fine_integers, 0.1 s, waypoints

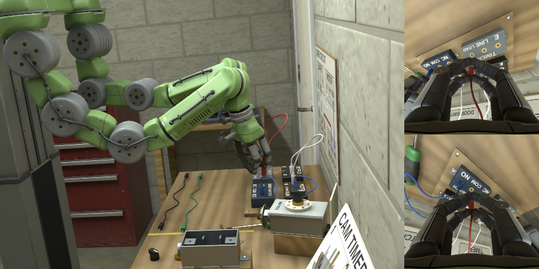R 603 -63 117, 20 17 -97, -64 77 0, 0, tips 18 -5 146, 18 5 147, -18 7 147, -18 -9 147. L 602 62 117, 24 -11 -97, 42 91 0, 0, tips 18 5 147, 18 -5 147, -18 -9 147, -18 7 146. Base. Camera 649 -1298 544, -15 96 -25, 99 12 -10
60327,-6291,11702,-9898,27197,1364,0,1842,-513,14641,1842,522,14676,-1842,737,14685,-1842,-876,14680,60205,6196,11704,6252,28151,-776,0,1842,476,14657,1842,-545,14691,-1842,-886,14654,-1842,742,14632,0,0,0

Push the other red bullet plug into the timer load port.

59404,-7004,9520,-9771,26845,1497,0,1842,869,13937,1842,-1573,13572,-1842,-1421,13588,-1842,1226,13581,60176,6236,11704,6345,28168,-731,0,1842,-1004,13852,1842,1706,13488,-1842,1209,13571,-1842,-1281,13565,32,52,-3
